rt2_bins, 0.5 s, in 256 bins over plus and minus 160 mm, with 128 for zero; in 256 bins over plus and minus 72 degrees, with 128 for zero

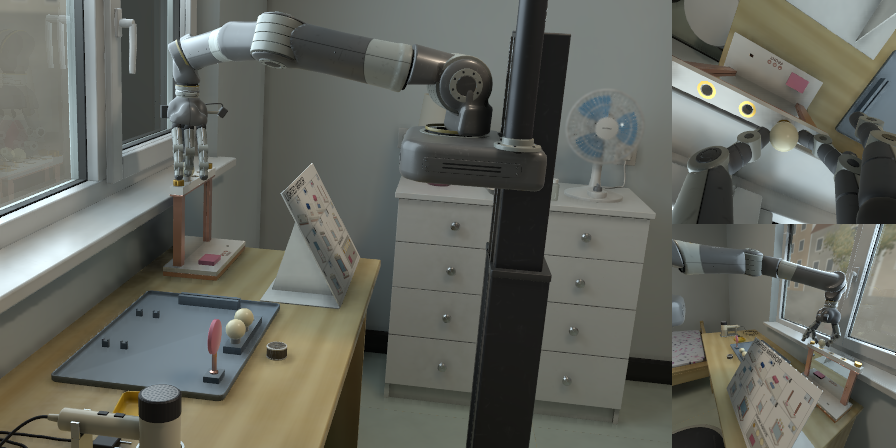R 724 -219 274, 0 0 -100, -43 90 0, 34, tips 0 -30 176, 30 94 176, 0 28 178, -30 96 176. Base. Camera 85 1724 653, 12 -96 -25, -99 -14 5

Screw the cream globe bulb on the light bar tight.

0 128 128 128 128 128 122 199 128 122 129 128 128 128 128 139 131 128 128 128 128 128 128
